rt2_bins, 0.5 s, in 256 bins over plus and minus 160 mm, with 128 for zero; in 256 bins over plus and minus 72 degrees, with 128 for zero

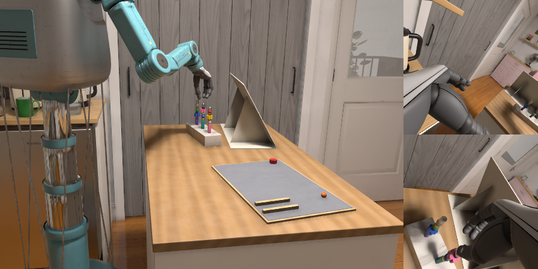R 402 -445 191, -1 -2 -100, 91 -42 0, 22, tips 15 28 125, 24 65 125, 6 66 125. L 325 252 299, -8 -92 -37, -99 4 12, 96, tips 15 12 123, 21 -106 124, 4 -106 125. Base. Camera -1132 -957 463, 91 31 -27, 32 -95 2

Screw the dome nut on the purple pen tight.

0 150 147 126 128 128 220 196 128 128 128 128 128 128 128 128 128 128 128 128 128 128 128 0 128 128 128 128 128 128 128 128 128 128 128 128
